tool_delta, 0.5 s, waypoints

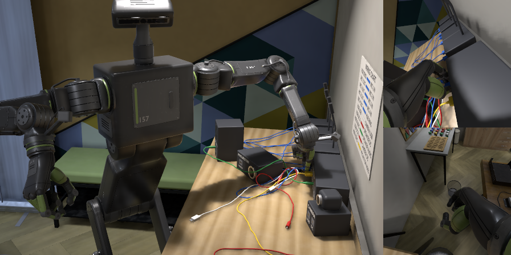R -270 505 841, 55 84 0, -33 22 -92, 8, tips 18 31 106, 18 64 108, 6 44 74, -10 40 66, -21 39 60. L 446 744 1563, 10 99 9, -8 10 -99, 8, tips 12 -33 125, 24 -55 126, 7 -57 126, -10 -43 56, -22 -41 51. Base. Camera 794, 0 35 94, 100 0 0

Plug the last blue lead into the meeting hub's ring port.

R500501500500500500499t500500500i500500500m500500500r500500500l501500499 L507503501499501500492t513442458i491531481m497529481r500500500l500500500 B500500500
